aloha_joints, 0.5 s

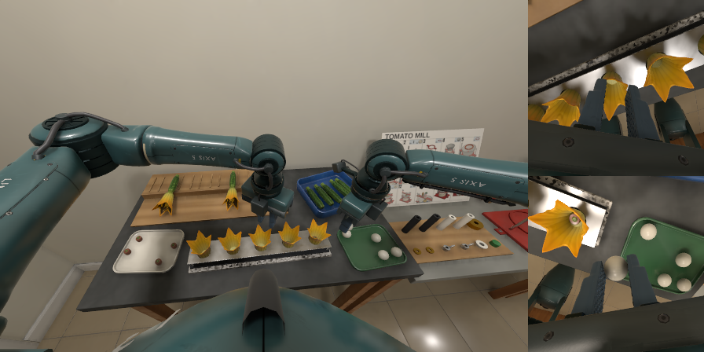R joints 87 59 -93 123 -95 86 25, 372 -221 125, 0 1 -100, 64 -77 -1, 25. L joints 91 15 -97 104 -90 83 59, 380 -8 131, 0 0 -100, -50 -87 0, 23. Torso joints 453. Base. Head 0 42. Camera 113 0 528, 74 0 -67, 0 -100 0
[1.595, 0.262, -1.690, 1.816, -1.578, 1.455, 1.034, 0.21, 1.513, 1.028, -1.630, 2.153, -1.650, 1.493, 0.429, 0.23, 0.453, 0.000, 0.000, 0.000, -0.002, 0.734]

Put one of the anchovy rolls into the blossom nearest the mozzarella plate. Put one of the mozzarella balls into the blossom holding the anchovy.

[1.620, 0.722, -1.741, 2.056, -1.603, 1.437, 0.813, 0.21, 1.507, 0.819, -1.605, 2.135, -1.644, 1.518, 0.620, 0.22, 0.454, 0.000, 0.000, 0.000, -0.002, 0.734]
